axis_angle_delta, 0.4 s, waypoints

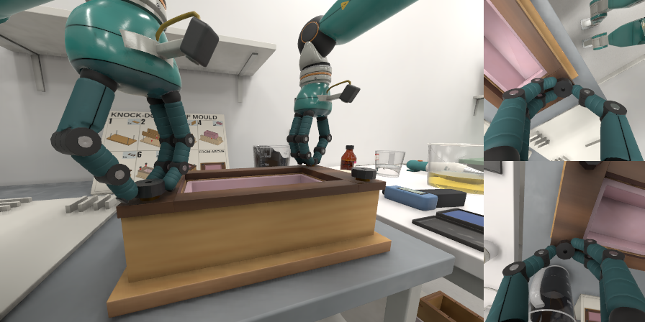R 561 -99 129, -1 -1 -100, -61 79 0, 22, tips 0 -20 146, 12 18 146, -12 20 146. L 344 128 129, 0 0 -100, -96 28 0, 20, tips 0 19 145, 12 -19 146, -12 -17 146. Base. Head 7 9. Camera 196 11 173, 98 11 -15, 12 -99 0

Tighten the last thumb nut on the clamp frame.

right position: -0.2 -0.1 0.0; rotation: 0.01 -0.01 -1.00 52.9; gripper: 0.6; thumb: 0.0 0.4 -0.1; index: 0.0 -0.2 -0.1; middle: 0.0 -0.3 -0.1
left position: 0.2 0.1 -0.1; rotation: 0.00 0.01 -1.00 53.4; gripper: 0.5; thumb: 0.0 -0.7 -0.2; index: 0.0 0.6 -0.2; middle: 0.0 0.5 -0.1
base: 0.0 0.0 0.0
head: -0.1 0.0
